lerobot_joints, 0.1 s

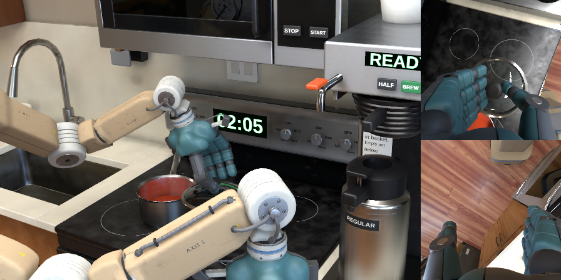R joints 56 16 61 18 -116 -81, 662 -241 186, 0 0 -100, 0 100 0, 156, tips 0 -96 181, 43 93 184, 14 93 184, -14 93 184, -43 93 184. L joints 26 42 98 -142 98 -93, 599 428 176, 38 5 -92, -22 -97 -14, 31, tips 0 37 180, 43 -20 184, 14 -20 184, -14 -20 184, -43 -20 184. Torso joints 679. Camera 583 -993 848, 1 93 -37, 100 -3 -5
{"right_j1.pos": 56.0, "right_j2.pos": 15.9, "right_j3.pos": 61.3, "right_j4.pos": 18.2, "right_j5.pos": -115.5, "right_j6.pos": -80.8, "right_grip.pos": 100, "right_thumb_x.pos": 0.0, "right_thumb_y.pos": -95.8, "right_thumb_z.pos": 180.6, "right_index_x.pos": 42.7, "right_index_y.pos": 92.8, "right_index_z.pos": 183.7, "right_middle_x.pos": 14.2, "right_middle_y.pos": 92.8, "right_middle_z.pos": 183.7, "right_ring_x.pos": -14.2, "right_ring_y.pos": 92.8, "right_ring_z.pos": 183.7, "right_little_x.pos": -42.7, "right_little_y.pos": 92.8, "right_little_z.pos": 183.7, "left_j1.pos": 25.7, "left_j2.pos": 41.8, "left_j3.pos": 98.0, "left_j4.pos": -142.0, "left_j5.pos": 98.1, "left_j6.pos": -92.5, "left_grip.pos": 20, "left_thumb_x.pos": 0.0, "left_thumb_y.pos": 37.3, "left_thumb_z.pos": 180.1, "left_index_x.pos": 42.7, "left_index_y.pos": -19.9, "left_index_z.pos": 183.6, "left_middle_x.pos": 14.2, "left_middle_y.pos": -19.8, "left_middle_z.pos": 183.6, "left_ring_x.pos": -14.2, "left_ring_y.pos": -20.0, "left_ring_z.pos": 183.6, "left_little_x.pos": -42.7, "left_little_y.pos": -19.9, "left_little_z.pos": 183.6, "t1.pos": 678.5}

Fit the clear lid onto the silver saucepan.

{"right_j1.pos": 55.9, "right_j2.pos": 15.9, "right_j3.pos": 61.4, "right_j4.pos": 18.2, "right_j5.pos": -115.5, "right_j6.pos": -80.8, "right_grip.pos": 100, "right_thumb_x.pos": 0.0, "right_thumb_y.pos": -95.8, "right_thumb_z.pos": 180.6, "right_index_x.pos": 42.7, "right_index_y.pos": 92.8, "right_index_z.pos": 183.7, "right_middle_x.pos": 14.2, "right_middle_y.pos": 92.8, "right_middle_z.pos": 183.7, "right_ring_x.pos": -14.2, "right_ring_y.pos": 92.8, "right_ring_z.pos": 183.7, "right_little_x.pos": -42.7, "right_little_y.pos": 92.8, "right_little_z.pos": 183.7, "left_j1.pos": 20.5, "left_j2.pos": 50.3, "left_j3.pos": 102.4, "left_j4.pos": -135.1, "left_j5.pos": 96.0, "left_j6.pos": -86.0, "left_grip.pos": 11, "left_thumb_x.pos": 0.0, "left_thumb_y.pos": 21.9, "left_thumb_z.pos": 176.4, "left_index_x.pos": 42.7, "left_index_y.pos": -14.1, "left_index_z.pos": 181.8, "left_middle_x.pos": 14.2, "left_middle_y.pos": -14.1, "left_middle_z.pos": 181.8, "left_ring_x.pos": -14.2, "left_ring_y.pos": -14.7, "left_ring_z.pos": 181.8, "left_little_x.pos": -42.7, "left_little_y.pos": -13.5, "left_little_z.pos": 181.7, "t1.pos": 678.6}
